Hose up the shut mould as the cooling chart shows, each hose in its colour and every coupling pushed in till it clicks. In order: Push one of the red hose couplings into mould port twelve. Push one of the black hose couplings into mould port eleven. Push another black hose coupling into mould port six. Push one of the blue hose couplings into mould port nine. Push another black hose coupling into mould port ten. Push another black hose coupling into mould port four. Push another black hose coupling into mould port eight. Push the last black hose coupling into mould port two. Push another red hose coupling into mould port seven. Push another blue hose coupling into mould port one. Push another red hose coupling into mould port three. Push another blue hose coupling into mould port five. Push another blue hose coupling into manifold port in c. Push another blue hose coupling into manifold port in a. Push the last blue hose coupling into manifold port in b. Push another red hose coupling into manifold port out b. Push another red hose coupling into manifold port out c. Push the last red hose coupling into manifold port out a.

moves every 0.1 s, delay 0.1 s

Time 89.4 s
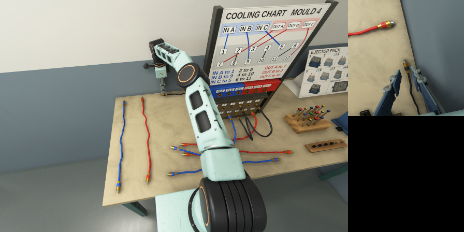C550 R485656435504600507483494598030e518577351 E491550

R500500500
R501502500
R502514502500501499500
R503526503
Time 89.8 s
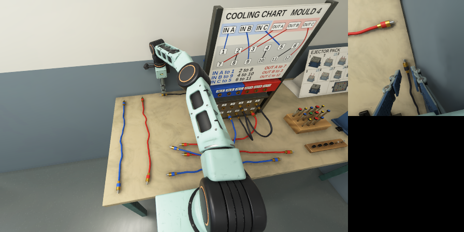C550 R485657436504600508483493598030e519577351 E491550

R501528502
R501521501
R500510501501500500500
R500503500
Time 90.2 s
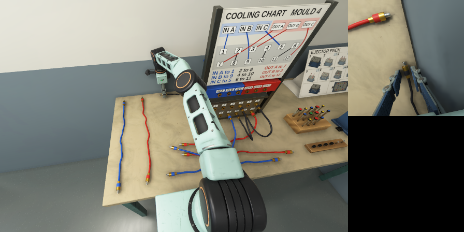C550 R486667436505600507484494598030e517584351 E491550

hold
R500500500500500500470
hold
R500501500
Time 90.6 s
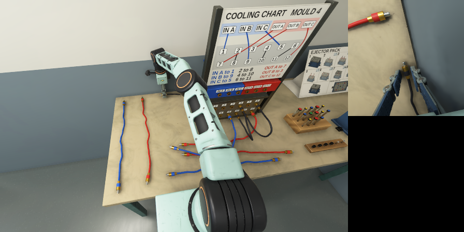C550 R486667436505600508484493598025e517583351 E491550

hold
hold
hold
hold
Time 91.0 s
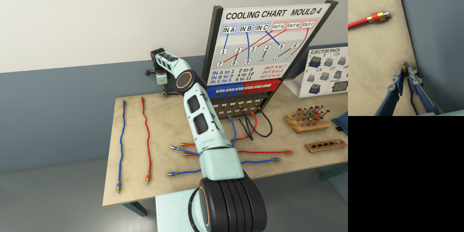C550 R486667436505600508484493598015e517584351 E491550

hold
R498483499
R493468496
R480465487500498500500e501476498
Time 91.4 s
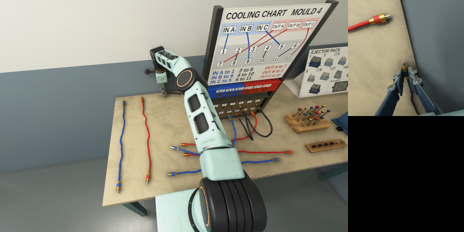C550 R485663436505600508484493598015e518582351 E491550

R465475479499496500500e497479495
R456485475499493500500e490484496
R452494473499491500500
R452500472499490500500
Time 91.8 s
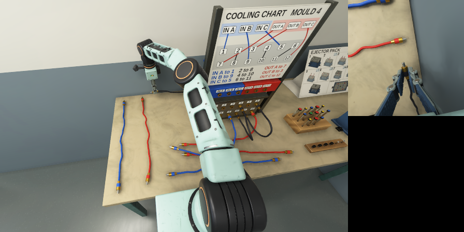C550 R470653427505600508476493597015e516573350 E491550

R452501472499489500500
R453501472499489500500
R453502472499489500500
R453502472499489500500
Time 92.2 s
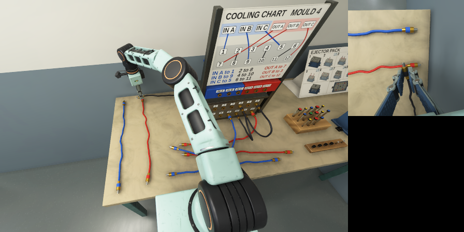C550 R449654415504600507460495592015e507570347 E491550

R454502472500489500500e475505493
R455501469500489500500
R460502464499489500500
R470502457499489500500
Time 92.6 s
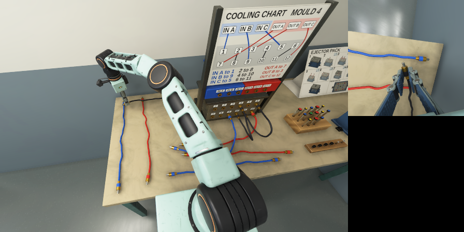C550 R429654402503600507446496584015e496571343 E491550

R481502452499489500500
R496500449499489500500e518475500
R507501447499489500500e525473501
R516501448499489500500e527473500
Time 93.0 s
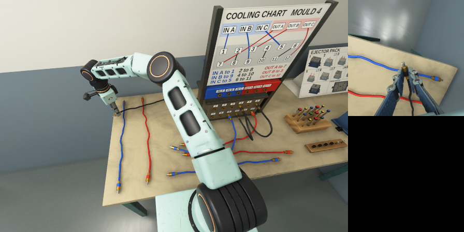C550 R423655380503600508432496573015e497563342 E491550

R520501449498489500500e524474498
R522501449498489499500e523477497
R522501449499489499500
R522502450499490499500
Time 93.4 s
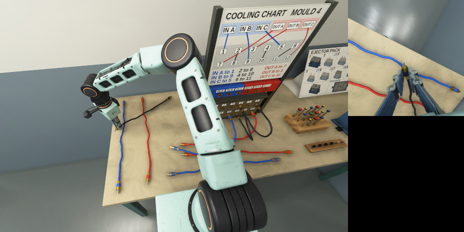C550 R431656358502600508421496561015e508551341 E491550

R522501450498490499500
R522501450498489498500e510484493
R522501450499489498500e507486493
R521501450499489499500e505486491
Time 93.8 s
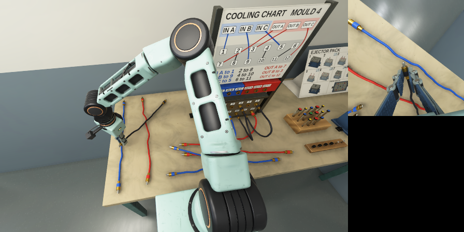C550 R441657336502600507412498547015e514542337 E491550

R521502450499489499500e502486490
R521503450499490499500e499488490
R520505451499491499500e495490491
R520510453499494499500e489494492
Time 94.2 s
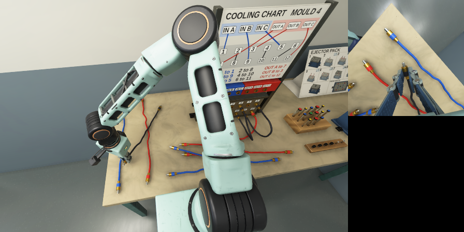C550 R450658314501600507406499533015e515535332 E491550

R517516459499497499500e483499495
R511521474499498500500e482507499
R505522489
R502514497
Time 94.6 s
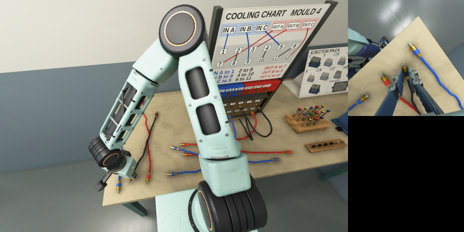C550 R456665300501600507404499528015e508534330 E491550

R500504499
hold
hold
R500500500
hold
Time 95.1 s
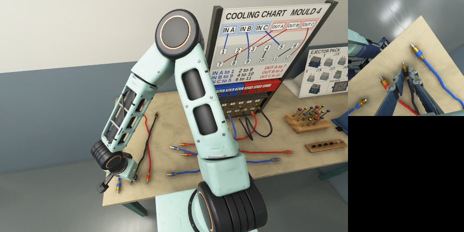C550 R456667299501600507404499528015e506536330 E491550

hold
hold
R500500500500500500510
hold
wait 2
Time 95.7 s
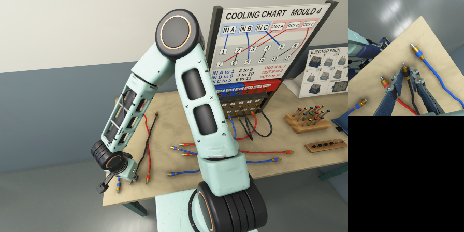C550 R456667299501600507404499528025e506536330 E491550

R500499501
R500489502
R500477505
R502470515497500500500
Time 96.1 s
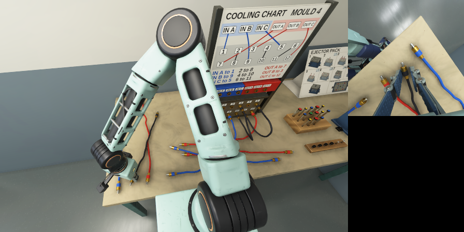C550 R456665299501600507404499528025e508535330 E491550

R503470529493500501500e551496509
R505475539488501503500e561511518
R506480543485501504505e561524521
R507484545485500505500e555532521
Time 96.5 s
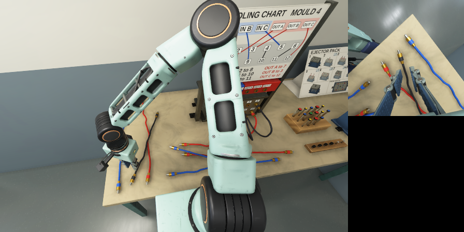C550 R457653310499600497404500528025e527533332 E491550

R507487546484500505500
R507488546484500504500
R506488546485500504500
R505490539489500503500
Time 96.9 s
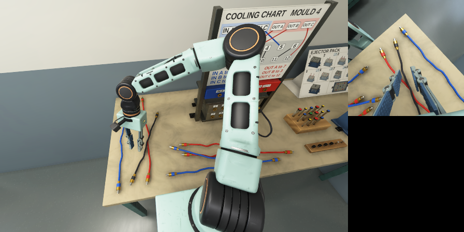C550 R460646329492596473404500528030e547548340 E491550

R505493532492500502500
R503496519
R501499507
hold
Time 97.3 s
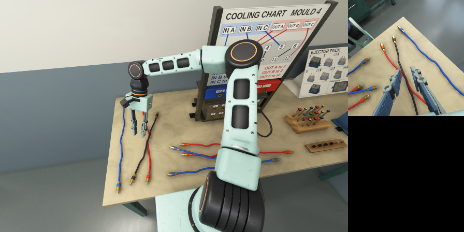C550 R462643343489591460404500528030e551556344 E491550

R500500500500501500500
hold
hold
B494502500
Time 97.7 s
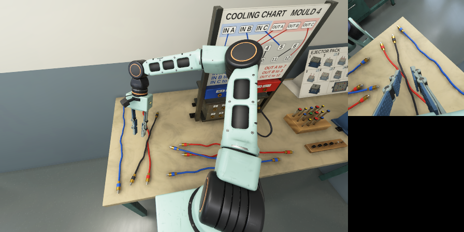C550 R462643343488591461404500529030e551556344 E491550

B482505500
B467509501
B455513502
B448515502
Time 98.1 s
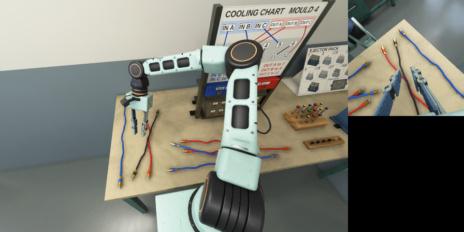C550 R462643343488591460404500529030e551556343 E491550

B445516501
B448515501
B456513501
B466510501
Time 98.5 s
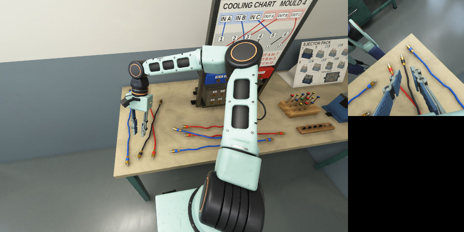C550 R462643343488591461404500529030e551556344 E491550

B481506501
hold
hold
hold
